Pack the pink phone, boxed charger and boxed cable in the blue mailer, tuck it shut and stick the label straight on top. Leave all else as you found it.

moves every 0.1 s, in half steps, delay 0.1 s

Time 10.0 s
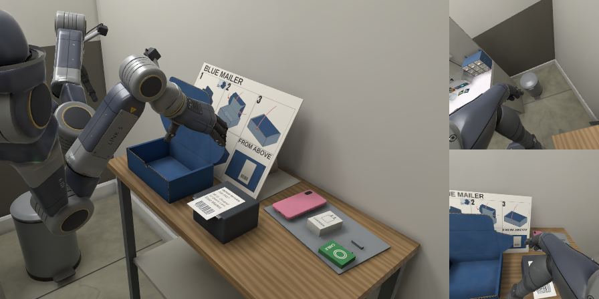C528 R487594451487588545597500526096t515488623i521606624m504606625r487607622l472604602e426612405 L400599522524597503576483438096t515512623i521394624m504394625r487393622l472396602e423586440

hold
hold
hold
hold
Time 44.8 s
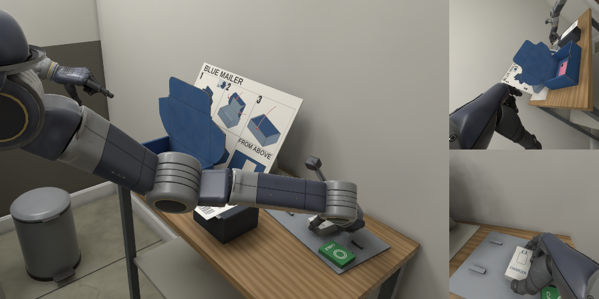C528 R567641437475586545587500549046t515506624i515590626m506544574r490540566l479539560e481592397 L404607535546585525411543516072t515512623i515395624m506457575r490460566l479461560e333613469

Rt501518499i501483500l501501497
Rt501519499i501481500m500500497r500500497l501501497
Rm500500497r500500497
Ri501481499m500500497r500500497l500500498
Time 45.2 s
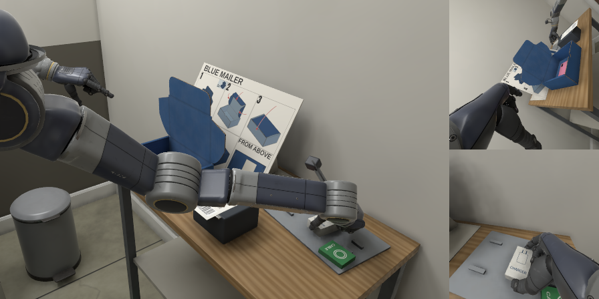C528 R567641437475586545587500549044t515508624i515589626m506544570r490540562l479540556e481592397 L404607535546585525411543516072t515512623i515395624m506457575r490460566l479461560e333613469

Rm500500497r500500497l500500498
hold
Rm500500497r500501497l500501498
hold
R496494499m500500497l500501498
R490464498m500501498r499501498
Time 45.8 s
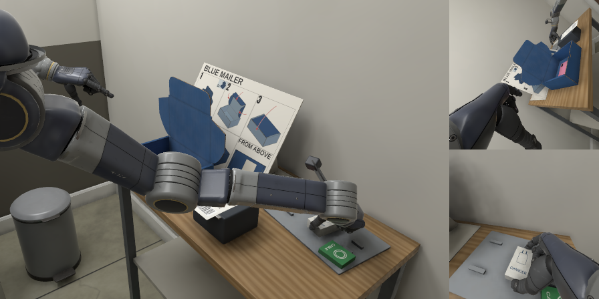C528 R567641437475586545587500549044t515507624i514589625m506544565r490541558l479541553e481592397 L404607535546585525411543516072t515512623i515395624m506457575r490460566l479461560e333613469

R477432498
R451428498
R427440499500496500500e448532529
R413446498
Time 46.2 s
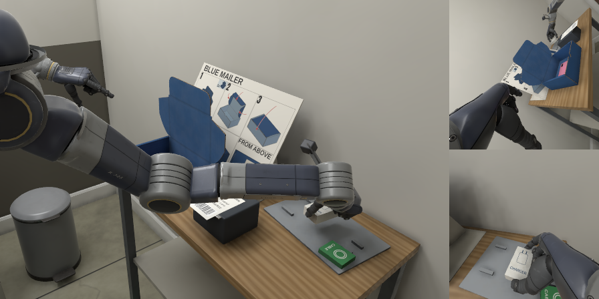C528 R562629436476586545587499548044t515507624i514588625m506545563r490542556l478541551e476595401 L404607535546585525411543516072t515512623i515395624m506457575r490460566l479461560e333613469

R407448496499496502500
R405448497499494502500
R403448496501494503500
R403448496501494503500
